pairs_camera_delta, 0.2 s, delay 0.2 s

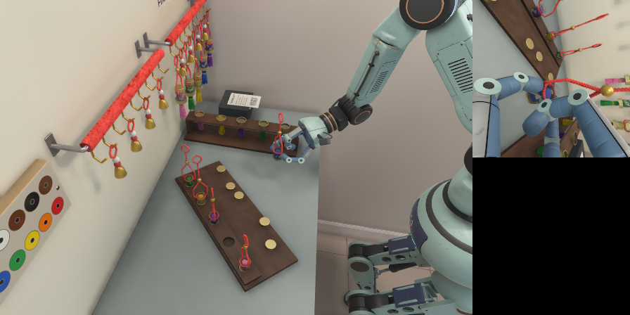R 121 -20 980, -87 48 5, -48 -87 11, 27, tips 0 -20 136, -18 -11 96, -20 13 149. Base. Camera 1564, 0 -72 -69

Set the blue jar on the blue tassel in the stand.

position x=+48 y=-68 z=+53 rotation rx=-0.1 ry=+6.8 rz=+6.4 grip=-15 thumb thumb_x=+0 thumb_y=+3 thumb_z=-2 index index_x=+0 index_y=+0 index_z=+0 middle middle_x=+4 middle_y=-5 middle_z=-2
